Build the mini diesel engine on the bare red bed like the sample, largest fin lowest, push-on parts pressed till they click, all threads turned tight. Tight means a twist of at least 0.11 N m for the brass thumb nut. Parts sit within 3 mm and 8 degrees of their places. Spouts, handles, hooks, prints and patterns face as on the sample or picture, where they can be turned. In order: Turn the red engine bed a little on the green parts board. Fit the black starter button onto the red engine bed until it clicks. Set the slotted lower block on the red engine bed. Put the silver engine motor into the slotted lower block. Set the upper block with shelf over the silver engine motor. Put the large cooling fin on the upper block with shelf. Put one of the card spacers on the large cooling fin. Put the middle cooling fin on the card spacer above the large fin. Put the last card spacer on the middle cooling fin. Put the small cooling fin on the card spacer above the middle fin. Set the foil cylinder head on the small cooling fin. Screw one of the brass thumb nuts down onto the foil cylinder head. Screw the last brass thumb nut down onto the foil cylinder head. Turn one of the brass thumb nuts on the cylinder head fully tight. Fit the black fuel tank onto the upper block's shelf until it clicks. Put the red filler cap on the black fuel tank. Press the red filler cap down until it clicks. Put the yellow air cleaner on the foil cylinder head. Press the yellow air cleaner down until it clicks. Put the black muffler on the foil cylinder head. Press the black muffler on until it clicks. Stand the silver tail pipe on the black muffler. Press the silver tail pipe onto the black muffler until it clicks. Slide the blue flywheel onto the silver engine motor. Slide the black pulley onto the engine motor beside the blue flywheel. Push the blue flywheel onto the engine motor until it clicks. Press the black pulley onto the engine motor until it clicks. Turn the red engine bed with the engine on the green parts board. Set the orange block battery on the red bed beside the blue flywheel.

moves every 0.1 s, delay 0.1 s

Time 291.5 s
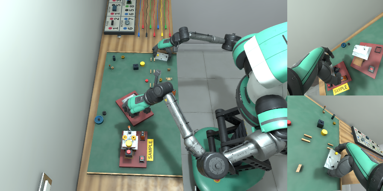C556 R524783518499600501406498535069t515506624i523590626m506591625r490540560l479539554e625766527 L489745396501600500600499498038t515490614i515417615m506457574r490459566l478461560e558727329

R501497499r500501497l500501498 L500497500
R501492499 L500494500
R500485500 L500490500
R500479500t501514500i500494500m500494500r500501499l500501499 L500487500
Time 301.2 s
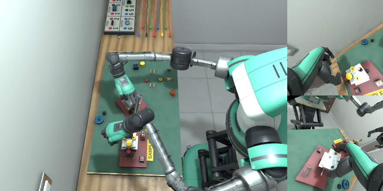C556 R479757425502600498552497415081t516499625i524595625m506596625r490541559l478541554e541727460 L470738361501600500600499498038t515490614i515417615m506457574r490459566l478461560e539723296

hold
R501499500r500500504l501498504
Rr500500502
Rr500500502l501499503
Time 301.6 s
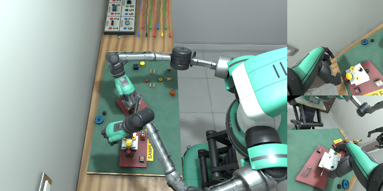C556 R480757425502600498552497415081t515499625i524595625m506595625r490541564l478539558e541727460 L470738361501600500600499498038t515490614i515417615m506457574r490459566l478461560e539723296

hold
Rr500500501
R500495500r500499501
R500486500
R500479500
R500478500
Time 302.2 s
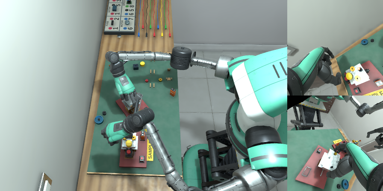C556 R479754425502600498552497415081t515499625i524595625m506595625r490540566l479539559e541724459 L470738361501600500600499498038t515490614i515417615m506457574r490459566l478461560e539723296

R500483499
hold
hold
hold
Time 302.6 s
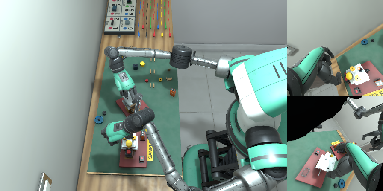C556 R479748424502600498552497415081t515499625i524595625m506595625r490540566l479539559e540722458 L470738361501600500600499498038t515490614i515417615m506457574r490459566l478461560e539723296

hold
R501499500
R502499501t500502500i500497500m500497500
R506497507t500508500i500491500m500492500e504498512
R511496514500501500500t500511500i500488500m500488500e510498524
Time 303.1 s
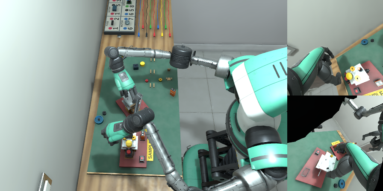C556 R480748425502600498552497415078t515500625i524593625m506593625r490540566l479539559e541722460 L470738361501600500600499498038t515490614i515417615m506457574r490459566l478461560e539723296

R521501526500503500500t500511500i500488500m500488500
R530510537500506500500t500510500i500488500m500488500
R537518545500509501500t500510500i500488500m500488500
R540521548500511501500t500509500i500490500m500489500
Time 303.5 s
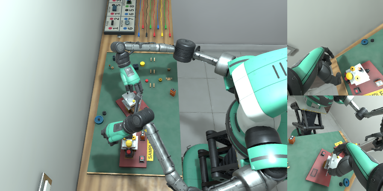C556 R489750436501600499547498412049t515513625i524577625m506578625r490540566l479539559e552728479 L470738361501600500600499498038t515490614i515417615m506457574r490459566l478461560e539723296

R542523549500511500500t500509500i500495500m500495500e555511552
R541525549500511500500t500500499
R540527548500511501500t500505499i500496499m500496499r500500499l500500499
R538528546500510501500t500503500i500499500m500499500r500500501l500500501
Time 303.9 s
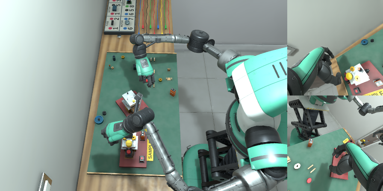C556 R505760456499600499533499406035t515521624i524570625m506571625r490540566l479539559e575731498 L470738361501600500600499498038t515490614i515417615m506457574r490459566l478461560e539723296

R534528540500508500500t500505500i500498500m500498500r500500499l501500500
R527527533500506500500t499500500i500501500m500501500r500500501l500500501
R517524520t499500500
R507520509i500501500
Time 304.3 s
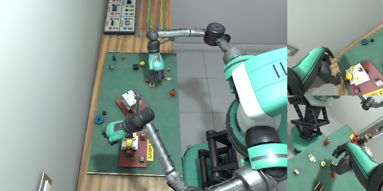C556 R518771472498600500523500403029t515524624i524568625m506569625r490540566l479539560e592728505 L470738361501600500600499498038t515490614i515417615m506457574r490459566l478461560e539723296

R501512501
R500505500
hold
hold
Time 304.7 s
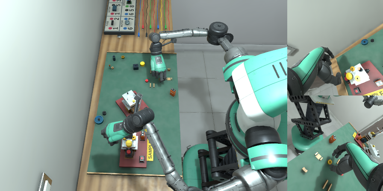C556 R519776473498600500523500403030t515524624i524569625m506569625r490540566l478539560e592729505 L470738361501600500600499498038t515490614i515417615m506457574r490459566l478461560e539723296

hold
hold
R500506500
R500513501
R500517501
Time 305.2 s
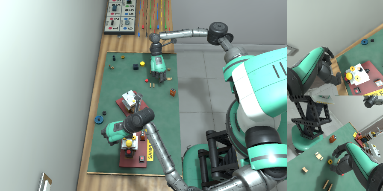C556 R519778473498600500523500403030t515524624i524569625m506569625r490540566l478539560e592729505 L470738361501600500600499498038t515490614i515417615m506457574r490459566l478461560e539723296

R500516501
R500510500
hold
hold
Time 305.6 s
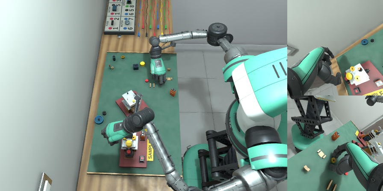C556 R519783473498600500523500403030t515524624i524569625m506569625r490540566l478539560e592730505 L470738361501600500600499498038t515490614i515417615m506457574r490459566l478461560e539723296

hold
Rt500505500i500496500m500496500
hold
Ri500496500m500496500
Rt500504500i500496500m500496500
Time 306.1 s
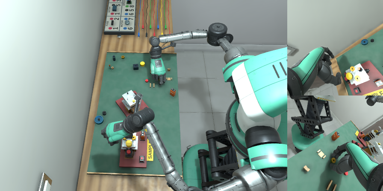C556 R519783473498600500523500403022t515529624i524566625m506565625r490540566l478539560e592730505 L470738361501600500600499498038t515490614i515417615m506457574r490459566l478461560e539723296

Rt500504500i500496500m500496500
Ri500496500m500496500
Rt500504500i500495500m500496500
Rt500499500i500501500m500496500
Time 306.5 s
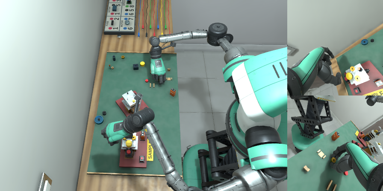C556 R519783473498600500523500403015t515532625i524562626m506561625r490540566l478539560e592730505 L470738361501600500600499498038t515490614i515417615m506457574r490459566l478461560e539723296

Ri500501500m500498500
Rt501506498i499497499m500499499r500500499l501500499
Rt501512497i499494499m500497499r500500497l501500497
Rt501508498i499496499m500499499
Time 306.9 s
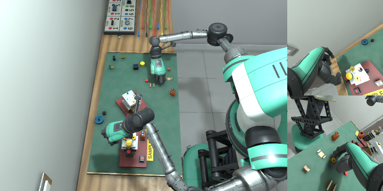C556 R519783473498600500523500403013t515532624i524561625m506560625r490540565l479539559e592730505 L470738361501600500600499498038t515490614i515417615m506457574r490459566l478461560e539723296

Rt501508498i499496499m500497499r500500497l501500497
Rt501509498i499495498m500496498r500500497l501501497
Ri499494498r500500497
Rt501510497r500500497l500500498
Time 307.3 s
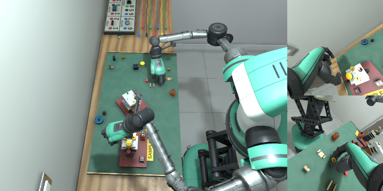C556 R519783473498600500523500403013t515533624i524561625m507560625r490540561l479540555e592730505 L470738361501600500600499498038t515490614i515417615m506457574r490459566l478461560e539723296

Rm499496498r500500497l500500498
R500497500t501511497l500500498
R500491500m499495498r500501497l500501498
R497483496500499500500
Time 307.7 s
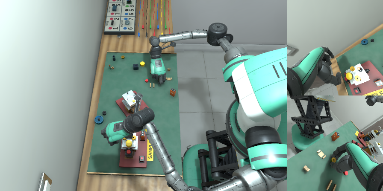C556 R519781473498600500523500403012t515533624i524561625m506560625r490540558l479540553e592730505 L470738361501600500600499498038t515490614i515417615m506457574r490459566l478461560e539723296

R493476491i499494498l500501499
R485470481500497500500t502512496r500501499l500501499
R477467470500493500500
R470465460500490500500r500501499l500501499
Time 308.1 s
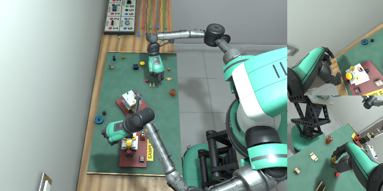C556 R513770466498600499528500404012t515533624i524561625m506560625r490541557l478541551e584731502 L470738361501600500600499498038t515490614i515417615m506457574r490459566l478461560e539723296

R467465456500488500500i499493498r499502499
R465465454500488500500e444497467
R465467454500488500500m500494498
R465469454501488500500i499492498
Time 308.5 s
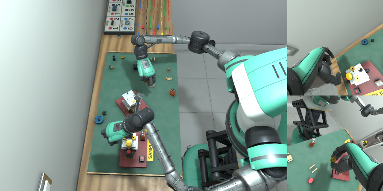C556 R499756448499600499543499410012t515534624i524561625m506560625r490543556l478542551e562731489 L470738361501600500600499498038t515490614i515417615m506457574r490459566l478461560e539723296

R466471454500488500500t501513496e454476453
R469476457500490501500e463473454
R474483465
R482495475500498501500
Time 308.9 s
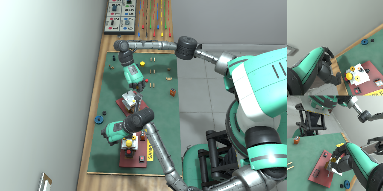C556 R486746430499600499555499417012t514534624i524561626m506560625r490543556l478542551e546722470 L470738361501600500600499498038t515490614i515417615m506457574r490459566l478461560e539723296

R490506488
R496509496
R499506500
hold
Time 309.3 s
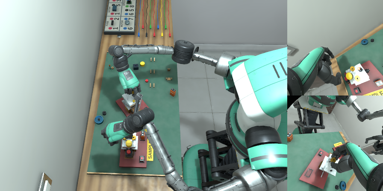C556 R484748427499600499556499417012t514534624i524561626m506560625r490543556l478542551e544723466 L470738361501600500600499498038t515490614i515417615m506457574r490459566l478461560e539723296

R501500500
hold
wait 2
R500501500
R500503500
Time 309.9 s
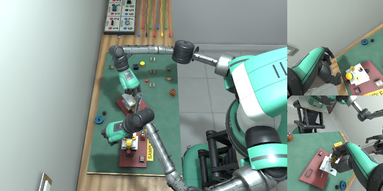C556 R484749427499600499555499417012t514534624i524561626m506560625r490543556l478542551e544723467 L470738361501600500600499498038t515490614i515417615m506457574r490459566l478461560e539723296

R500505500
R501505500
R501504500
R500503500
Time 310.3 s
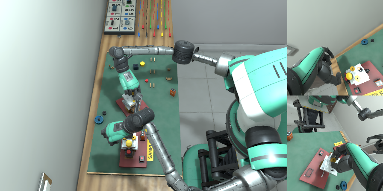C556 R484751427499600499555500417012t514534624i524561626m506560625r490543556l478542551e544724467 L470738361501600500600499498038t515490614i515417615m506457574r490459566l478461560e539723296

R500503500
R500504500
R500504500
hold
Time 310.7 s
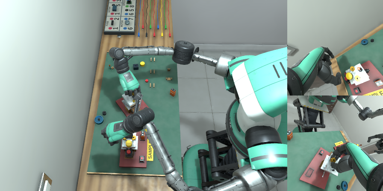C556 R484752427499600499555500417011t514533624i524560626m506559625r490543556l478542551e544725467 L470738361501600500600499498038t515490614i515417615m506457574r490459566l478461560e539723296

R500499500
R500499499
Rt503513496i498492497
hold
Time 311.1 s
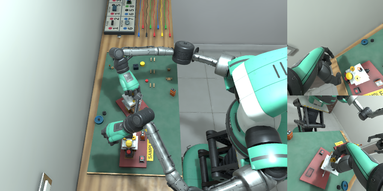C556 R484752427499600499555499417011t514533624i524560625m506558625r490543556l478542551e544724467 L470738361501600500600499498038t515490614i515417615m506457574r490459566l478461560e539723296

hold
hold
R501501499500505500500
R501501499500513500500t503519494i498490496m500494497
R501501499500530500500t503520493i498489496
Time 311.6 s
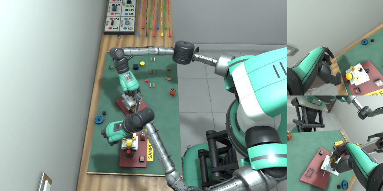C556 R484752427499600499549499413011t514533624i524559625m506558624r490543556l478542551e545725469 L470738361501600500600499498038t515490614i515417615m506457574r490459566l478461560e539723296

R501501500500546500500t503521493
R501501500500555500500e536508546
R501500500500557500500
R501500499500557500500
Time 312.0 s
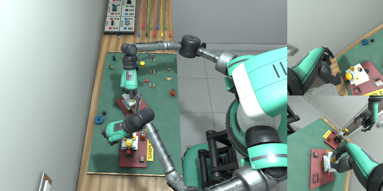C556 R484752428499600500481500402010t513533624i525559625m506558624r490543556l478542551e557728485 L470738361501600500600499498038t515490614i515417615m506457574r490459566l478461560e539723296

R501501499499557501500t506520493i497490496m500494497
R501501498499557501500
R501500498499556501500
R501500498500556500500
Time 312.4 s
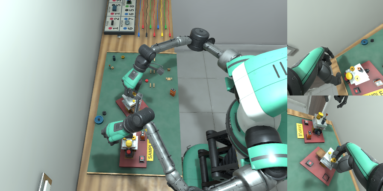C556 R484752428499600500417499445010t512533624i524559625m506558624r490543556l478542551e566727493 L470738361501600500600499498038t515490614i515417615m506457574r490459566l478461560e539723296

R501501497500557500500e490492493
R501501497500557501500
R500500497500557501500t508520493
R500500497501557500500
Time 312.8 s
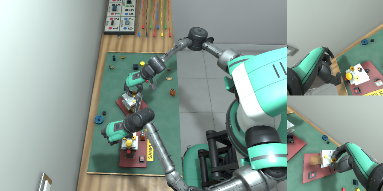C556 R484752427499600499402499521010t513534624i524559625m506559624r490543556l478542551e560725488 L470738362501600500600499498038t515490614i515417615m506457574r490459566l478461560e539723296

R500500497501553500500e467495465
R500500497501535500500
hold
hold
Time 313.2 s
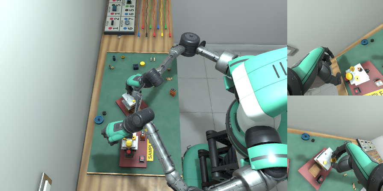C556 R484752427499600500425500566011t514534624i524560625m506559624r490543556l478542551e552723479 L470738361501600500600499498038t515490614i515417615m506457574r490459566l478461560e539723296

hold
R499500499500497500500t503510497i499494498m500496498
R499500499500492500500t499500500i500499500m500500501
R499500499500474500500t500499500i500501500m500501500
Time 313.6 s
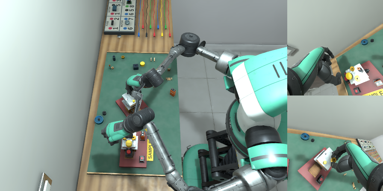C556 R484752427499600500422500562012t514533624i524560625m505560624r490543556l478542551e552724480 L470738361501600500600499498038t515490614i515417615m506457574r490459566l478461560e539723296

R499501499500455500500t500499500i500502500m500502500
R500500500500444500500t501499500i500502500m500501499e532502531
R500499501500443500500i500501500
R500499501500443500500
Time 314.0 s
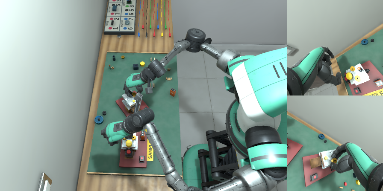C556 R484752427500600501400500497017t514531624i524562625m505563625r490543556l478542551e563725491 L470738361501600500600499498038t515490614i515417615m506457574r490459566l478461560e539723296

R500500501499443500500
R499499501499442500500t499500499
R499499501499442501500
R499499500499443500500t499501499
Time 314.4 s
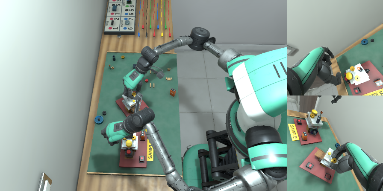C556 R484752427499600501433500426018t514530624i524562625m505563624r490543556l478542551e565727492 L470738361501600500600499498038t515490614i515417615m506457574r490459566l478461560e539723296

R499500500499443500500m500499500e473503477
R500500499500442500500
R500500499500442500500t500502500
R500499499500442499500
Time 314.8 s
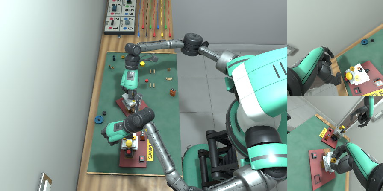C556 R484753427498600500507500400017t514530624i524562625m505562624r490543556l478542551e553728481 L470738361501600500600499498038t515490614i515417615m506457574r490459566l478461560e539723296

R500499499500446499500
R501499499501465499500t500502500
R502499499501485499500
R502499500501497500500t500503499
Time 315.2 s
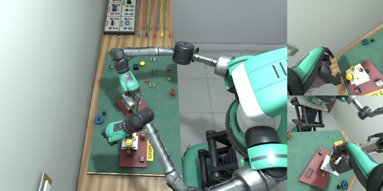C556 R484753427499600498556499417017t513530624i524562625m505562624r490543556l478542551e544725467 L470738361501600500600499498038t515490614i515417615m506457574r490459566l478461560e539723296

hold
hold
Rt502501500i500498500m501499501r501497510l501497509
Rt502500501i500496501m501497501
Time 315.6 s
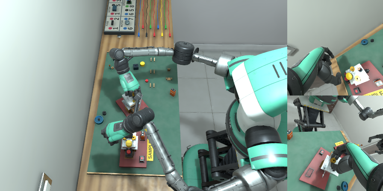C556 R484753427498600499556500417017t513530624i524562625m506561625r490542558l478541552e544725467 L470738361501600500600499498038t515490614i515417615m506457574r490459566l478461560e539723296

R501499500501501500500i500496500m501496500r500498508
R501500501500502500500t501502500i499500500m500500499
R501500501500504500500t502509498i499498499m500499499r500500499l500500499e502498505
R500500500500508500500t502515496i499496498m499496498r500500497l501500497e504499508
